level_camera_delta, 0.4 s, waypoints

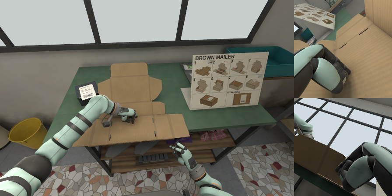R 111 543 226, -62 37 69, -9 -91 41, 0, tips 18 37 68, 15 39 104, 5 36 63. L -70 560 363, 19 98 -5, -93 16 -33, 0, tips 18 -37 68, 15 -39 104, 5 -37 63. Base. Head -6 41. Camera 1413, 1 72 69, 100 -1 0

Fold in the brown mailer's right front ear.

R502491521495496500500t500500499i499500501m501499500 L500506499500500501500t501499501i499496501m500500500 B500500500
